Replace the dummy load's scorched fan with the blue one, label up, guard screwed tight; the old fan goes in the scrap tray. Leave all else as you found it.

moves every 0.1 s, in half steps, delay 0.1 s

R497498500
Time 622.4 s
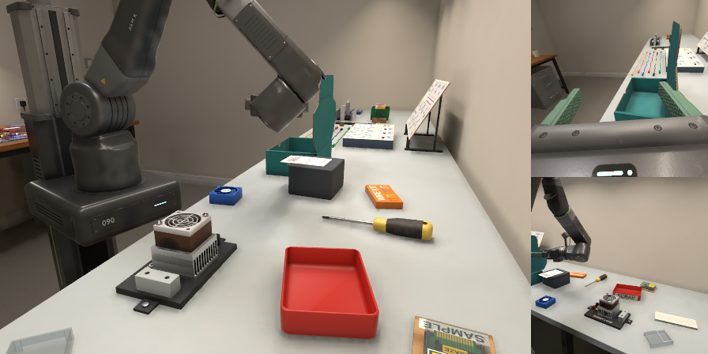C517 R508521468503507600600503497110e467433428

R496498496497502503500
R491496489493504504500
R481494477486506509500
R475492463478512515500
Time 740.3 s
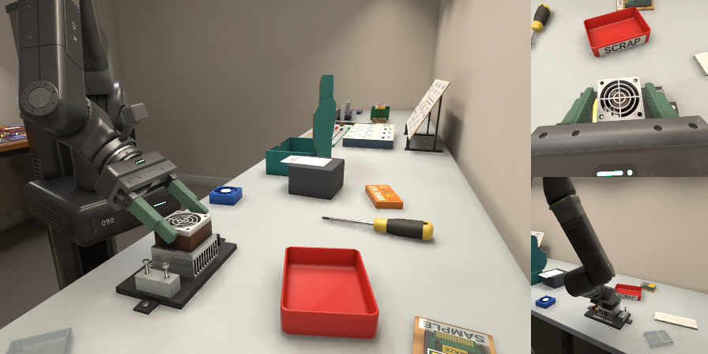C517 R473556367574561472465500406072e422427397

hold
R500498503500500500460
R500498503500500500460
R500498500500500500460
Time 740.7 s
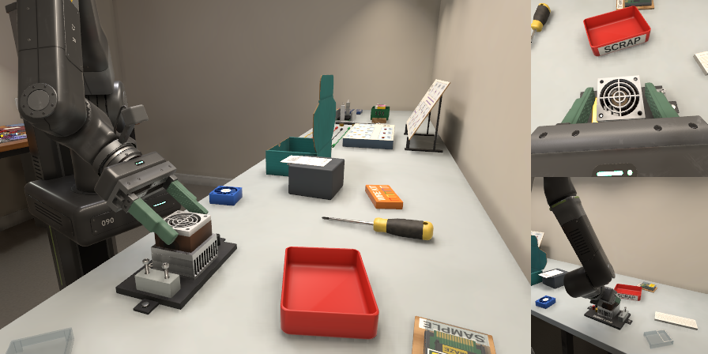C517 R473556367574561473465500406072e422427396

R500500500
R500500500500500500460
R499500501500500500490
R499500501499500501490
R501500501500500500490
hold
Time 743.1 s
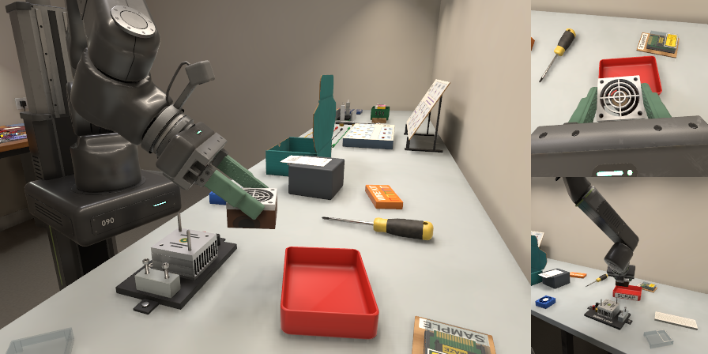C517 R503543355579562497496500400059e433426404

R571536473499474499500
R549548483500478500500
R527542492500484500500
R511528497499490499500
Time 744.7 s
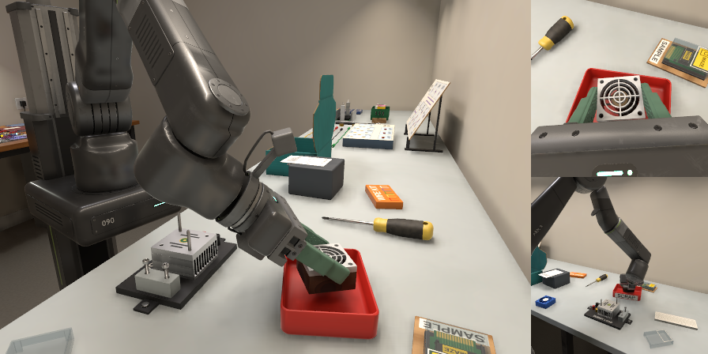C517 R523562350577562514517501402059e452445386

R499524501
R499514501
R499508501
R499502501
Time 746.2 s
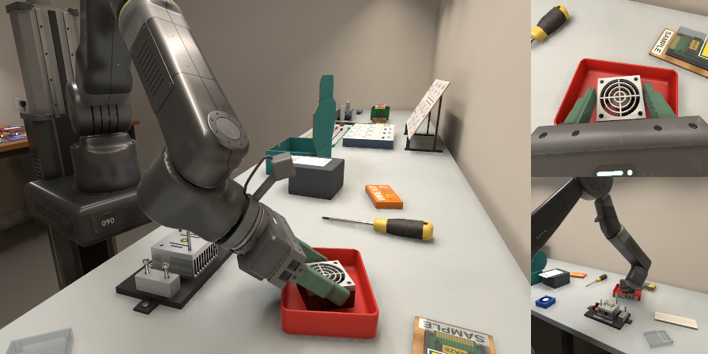C517 R523568350578561514517500401067e454450383

R493486502
R494484500
R496488502
hold
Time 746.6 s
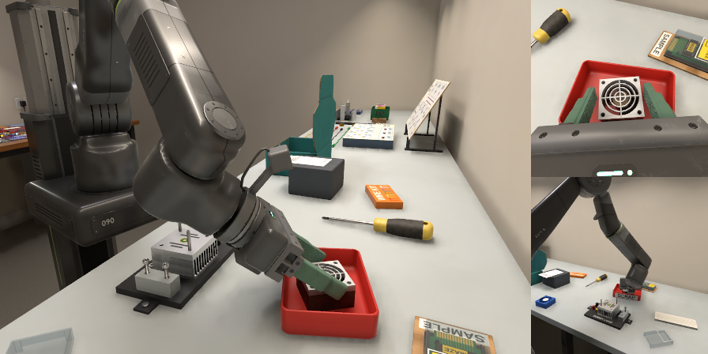C517 R522565350578561514517500401067e453448384

R499498501
R500498500500500500460
R499498501500500500460
R500498503500500500460
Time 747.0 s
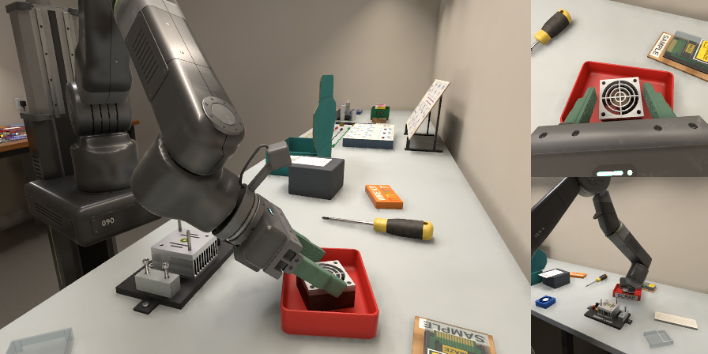C517 R522565350578562514517501401067e452447384

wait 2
R499500501500500500490
R499500501500500500490
R499500501500500500490
hold
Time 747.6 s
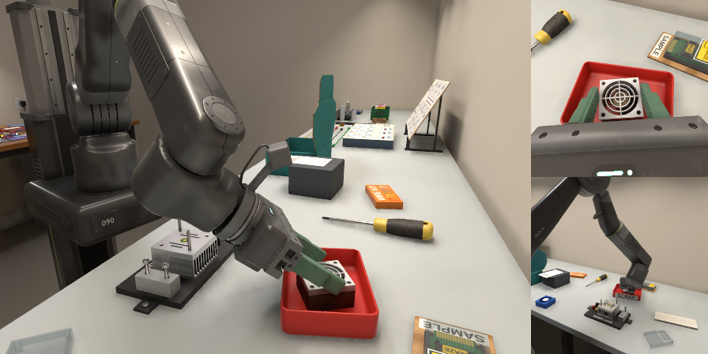C517 R522565350578561514517501402059e452447384

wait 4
R499494501
R499486504
R497466509500494500500
R495446514500486500500
R487432529500476500500
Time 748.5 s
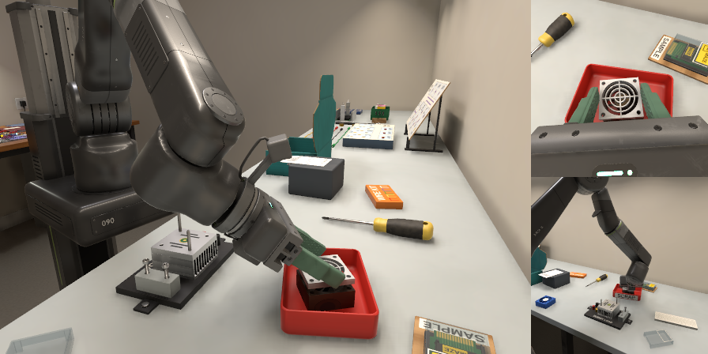C517 R522561351577561515519501402059e451445386

R479428549500466500500
R469444575500462500500
R459466596500460500500
R453484609500460500500
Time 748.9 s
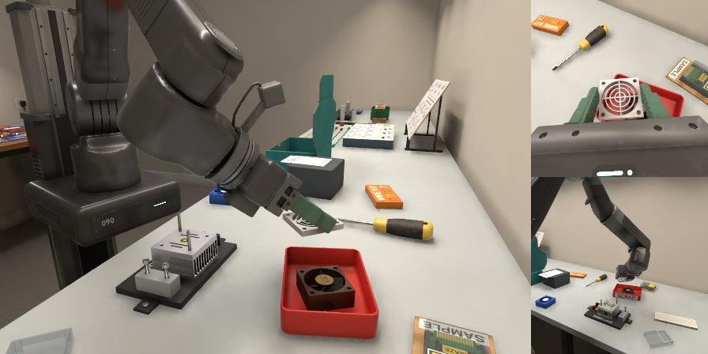C517 R517548361572562532541501409059e447437393

R449494616501458499500
R448500621501458499500
R446500619501458501500
R445500621501458501500
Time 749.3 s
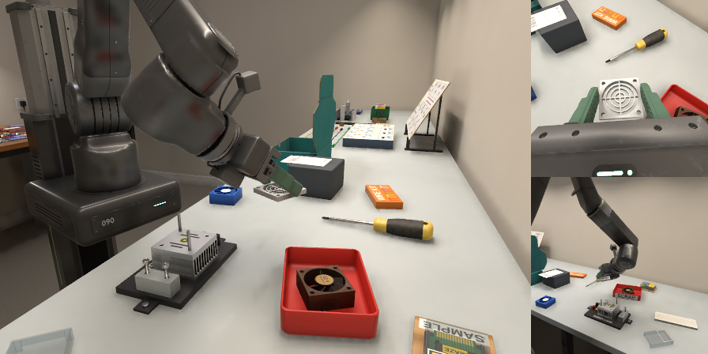C517 R507546385559561553566500425059e445432401

R445502618500458500500
R446508614500460500500
R448516605500460500500
R456530585500462500500
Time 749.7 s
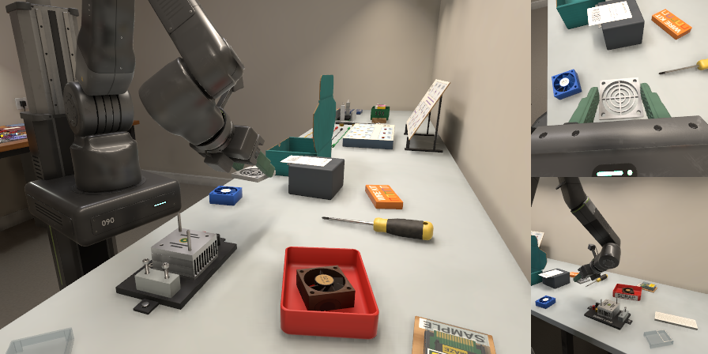C517 R495547411540561568586501449059e446428409

R468544563501466501500
R481542537501478501500
R489530517500488500500
R493516507499494499500
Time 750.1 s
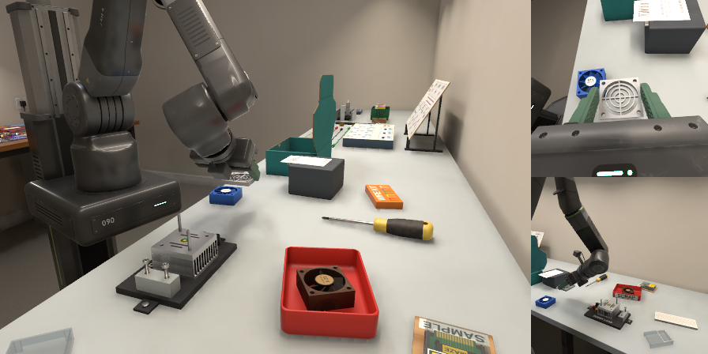C517 R488555425522561576596501471059e455432410

hold
hold
hold
R493502513
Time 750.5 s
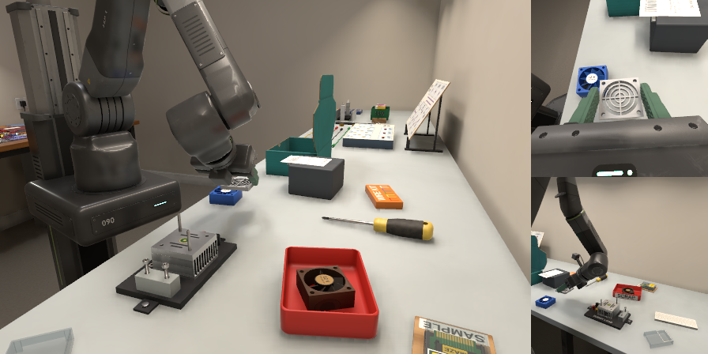C517 R487557426521561576596501473059e456433410

R484506529
R475512545
R468516558499498501500
R468518561
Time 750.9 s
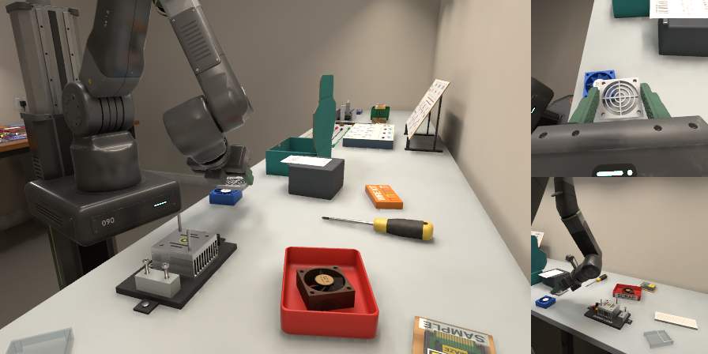C517 R483559433520561576596501474059e457433411

R471518555
R477518539
R485518525
R492516514
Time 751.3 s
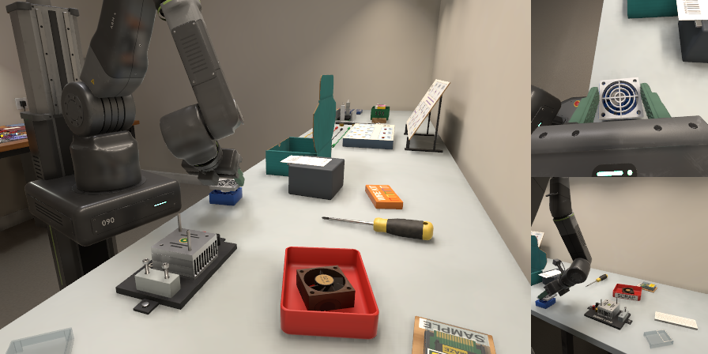C517 R478563444520562576597501474059e460433414

R496512507
R499508501
R499506499
hold
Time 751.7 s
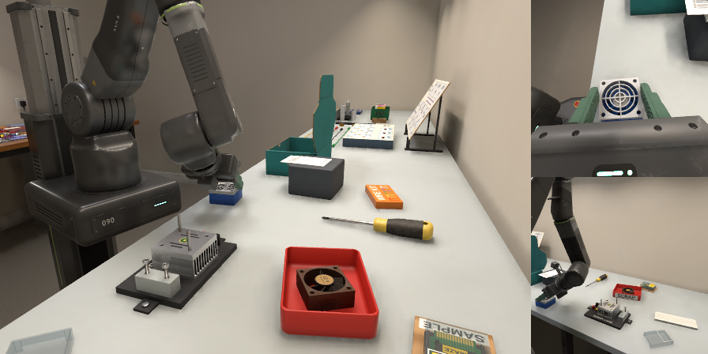C517 R478566445520562576597501474059e463436412

R499502501500500500500
hold
hold
R499502501500500500510
R499502501500500500508
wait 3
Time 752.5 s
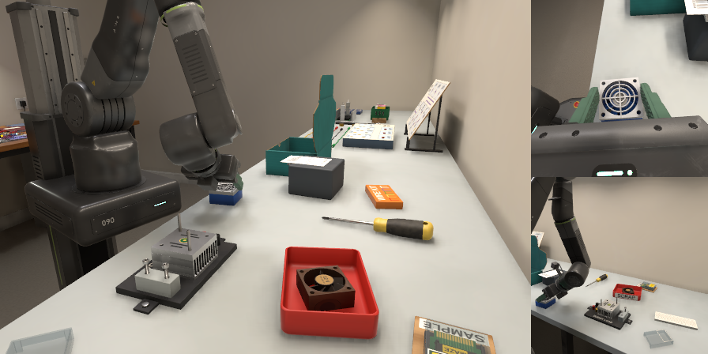C517 R478566445520561576597501474066e463436412

hold
R499502501
R499506504
R500510506
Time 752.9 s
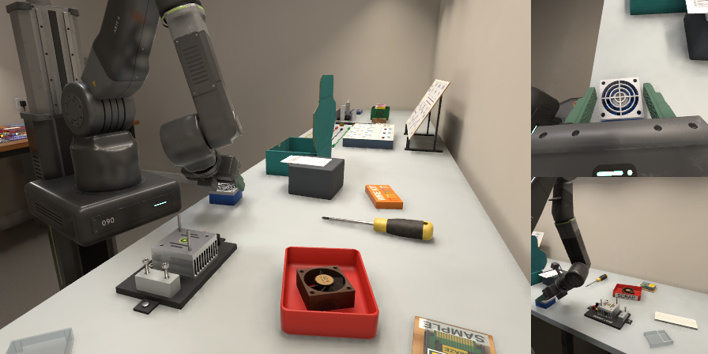C517 R478567445520561576597501474067e464437412

R500512506
R500510503
hold
R499500501
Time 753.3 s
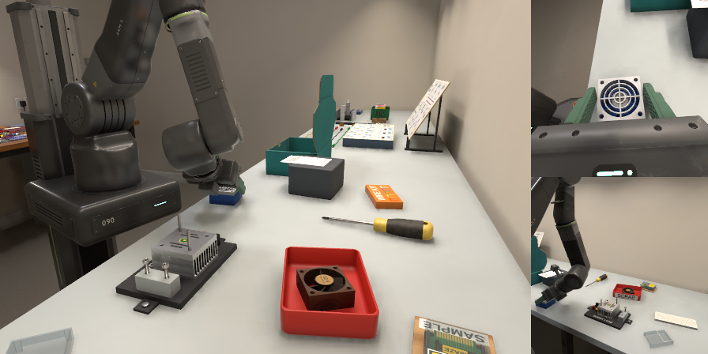C517 R478569446520561576597501474067e466439411

R499500501500500500460
R499500501500500500460
R499498501500500500460
R497498500500500500490
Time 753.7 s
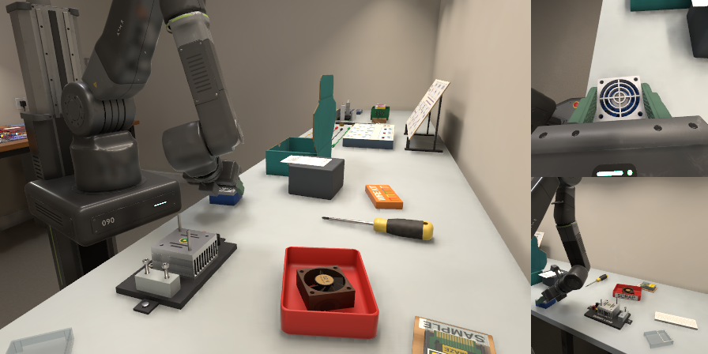C517 R478569446520561576597501474059e467439411

R497498500500500500490
R500500500500500500490
hold
hold
R497498500
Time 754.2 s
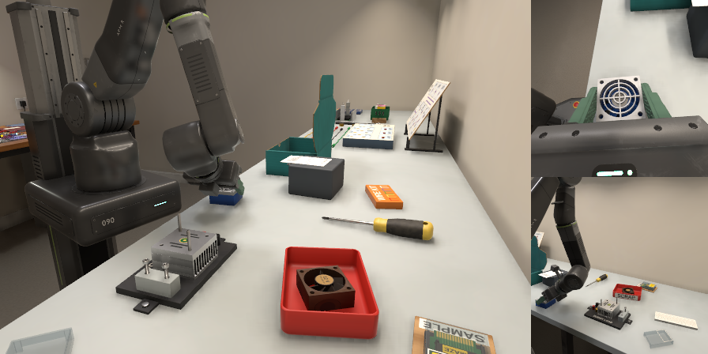C517 R478569446520561576597501474059e467439411

hold
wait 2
R499492501499502499500
R500480500499506499500
R501456496500516500500
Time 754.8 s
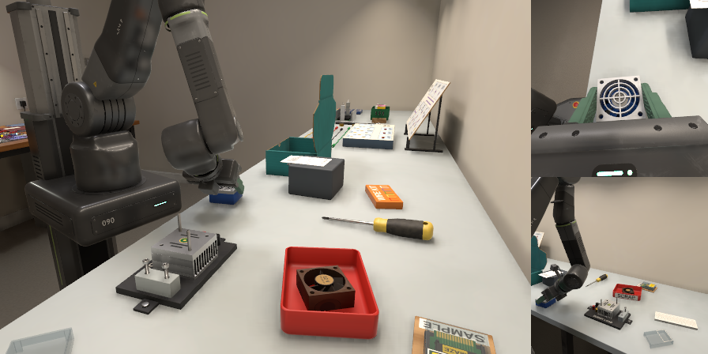C517 R478568446521562576596501473059e466438411

R502432489500528500500
R504412479500544500500
R504406466501556499500
R502424442501560499500
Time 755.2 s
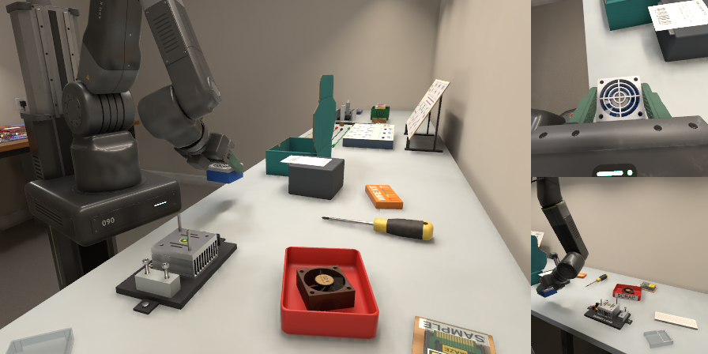C517 R479552442540562568586501449059e449426418

R500448418501560501500
R498472394501562501500
R496492378500562500500
R493500370500562500500
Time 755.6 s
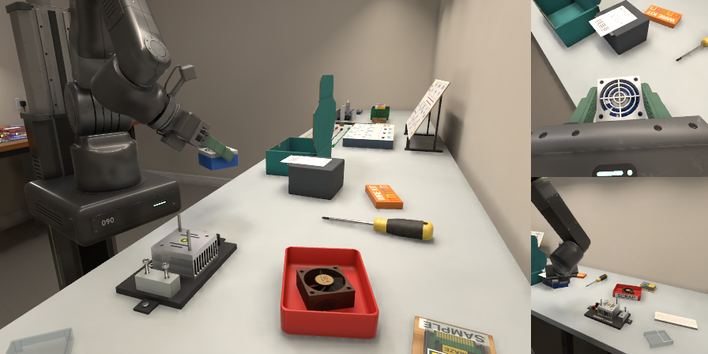C517 R479542422566562543553502415059e427417425

R491502369500562500500
R490502370499562501500
R487502370499562501500
R487504373499560499500
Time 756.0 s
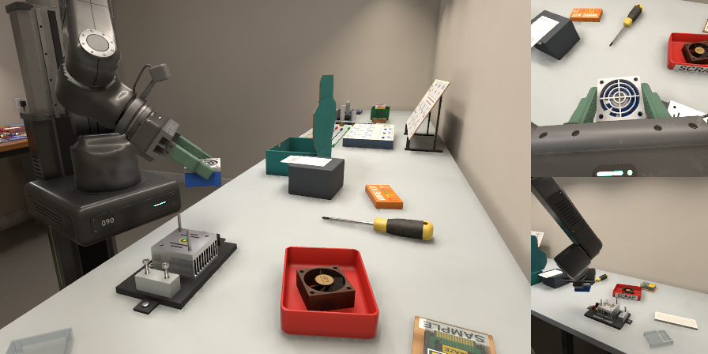C517 R476542394578562508509502400059e421417419

R487508379499556499500
R490514403499546501500
R492520432499534501500
R496520463499520501500
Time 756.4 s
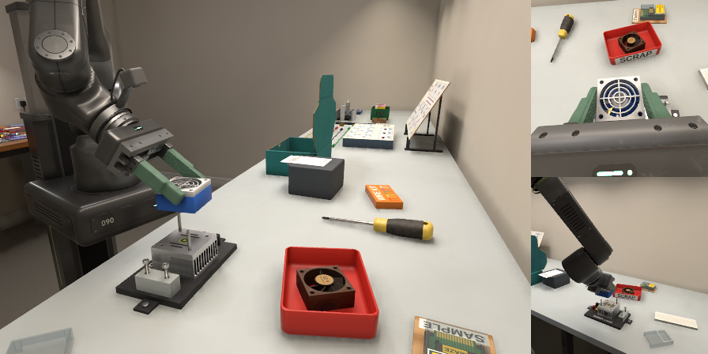C517 R474545370576561478471502404059e419419413

R500514486
R501506499500502500500
hold
R500500503
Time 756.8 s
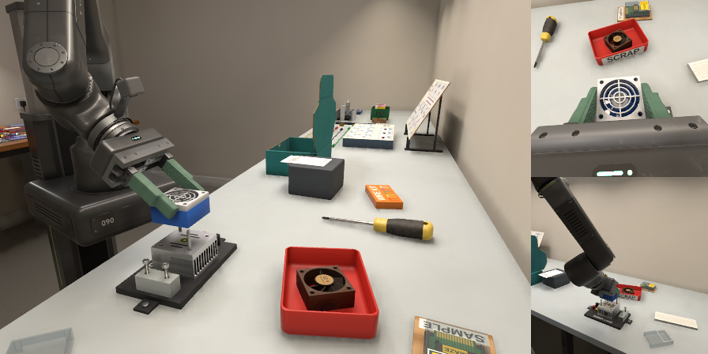C517 R473547366574562473465502406059e420421409

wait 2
R500502503
R500502503499498501500
R500504503
R501506501499498499500
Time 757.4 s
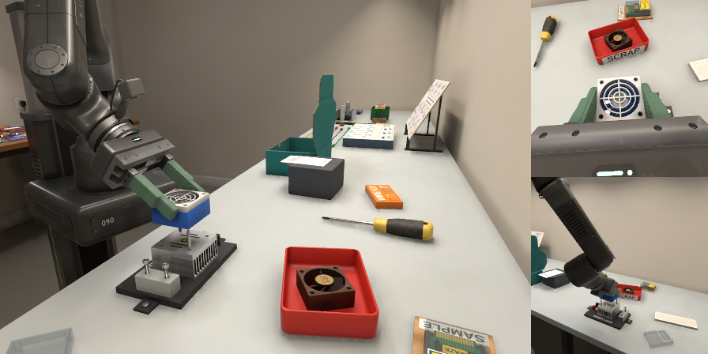C517 R473548367574562474465501406059e420421408

R501508501
R499510501
R499514501
R499518501
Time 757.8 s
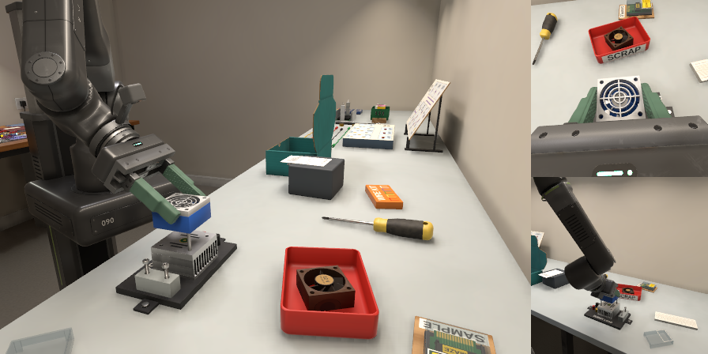C517 R473550367575561474466501406059e420422405

R500520503
R500522503
R499518501
R499514501
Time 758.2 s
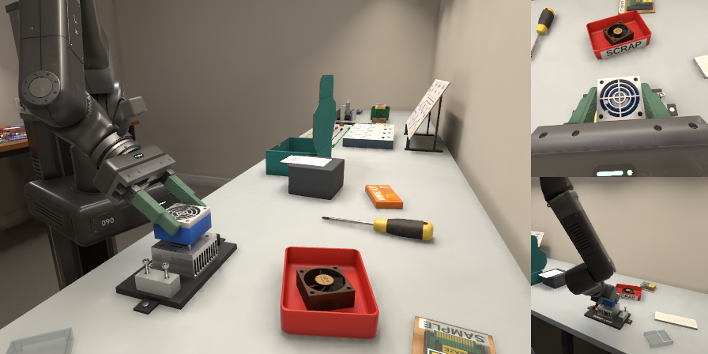C517 R473554367575561474466501406059e421426399

R500510503
R500508503
hold
hold
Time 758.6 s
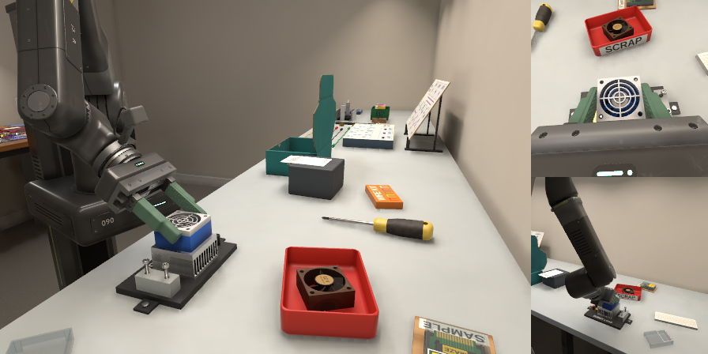C517 R473557367575561474466501406059e422427396

R500502500500500500515
hold
hold
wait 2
R500498503
